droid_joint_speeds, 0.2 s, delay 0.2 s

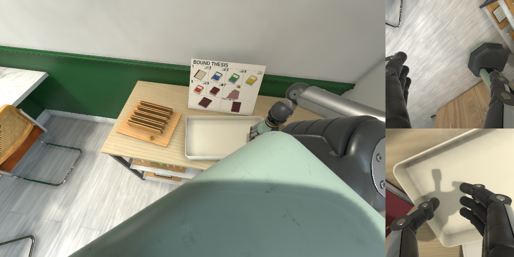R joints -56 62 37 115 -76 -23 49, 234 -517 874, 0 0 -100, 74 67 0, 32, tips 0 -26 145, 23 24 147, 0 24 146, -23 23 146. L joints 137 11 120 106 39 35 -121, 388 578 1132, 0 0 -100, 0 -100 0, 126, tips 0 76 145, 23 -74 147, 0 -74 147, -23 -74 147. Torso joints 840. Base. Head -32 58. Camera 111 -37 1552, 45 -27 -85, -52 -85 0

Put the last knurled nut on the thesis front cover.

[0.75, 0.61, -1.16, 0.24, 0.33, -0.02, -0.12, 0.75, 0.000, 0.000, 0.000, 0.000, 0.000, 0.000, 0.000, 0.000, 0.000, 0.000, 0.000, 0.000, 0.00, 0.00, -0.01, 0.01, 0.00, -0.01, -0.01, 0.00, 0.000, 0.000, 0.000, 0.000, 0.000, 0.000, 0.000, 0.000, 0.000, 0.000, 0.000, 0.000, 0.001, 0.000, 0.000, 0.00, 0.00, 0.00]
